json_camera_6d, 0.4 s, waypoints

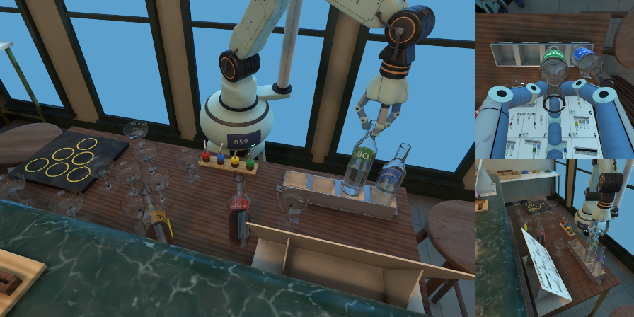R 357 -78 746, 1 77 63, 68 46 -57, 19, tips 0 -19 144, 15 9 144, -14 8 144. Base. Camera 714, -1 -76 -64
{"arm": {"position": [0.357, -0.078, 0.746], "rotation": [0.730, -0.438, 0.525, 0.684, 0.459, -0.567], "gripper": 0.019, "thumb": [0.000, -0.019, 0.144], "index": [0.015, 0.009, 0.144], "middle": [-0.014, 0.008, 0.144]}, "base": [0.000, 0.000, 0.000]}

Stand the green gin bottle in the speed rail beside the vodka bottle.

{"arm": {"position": [0.358, -0.050, 0.770], "rotation": [0.737, -0.434, 0.517, 0.676, 0.468, -0.570], "gripper": 0.005, "thumb": [0.000, 0.006, 0.130], "index": [-0.014, -0.011, 0.120], "middle": [0.014, -0.008, 0.122]}, "base": [0.000, 0.000, 0.000]}
